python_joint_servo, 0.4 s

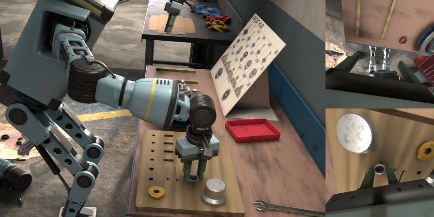R joints 106 74 -85 71 -91 82 -116, 487 -612 15, 0 0 -100, -92 -38 0, 31. L joints 133 56 -88 110 -57 95 -121, 419 226 209, -24 -27 -93, 5 -96 27, 110. Torso joints 380. Base. Camera 346 -1474 654, 4 89 -45, 100 -1 7
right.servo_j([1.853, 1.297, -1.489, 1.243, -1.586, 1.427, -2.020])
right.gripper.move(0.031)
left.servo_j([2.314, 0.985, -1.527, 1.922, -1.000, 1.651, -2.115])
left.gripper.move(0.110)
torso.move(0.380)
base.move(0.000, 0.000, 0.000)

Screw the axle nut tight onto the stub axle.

right.servo_j([1.911, 1.326, -1.448, 1.368, -1.604, 1.523, -2.132])
right.gripper.move(0.000)
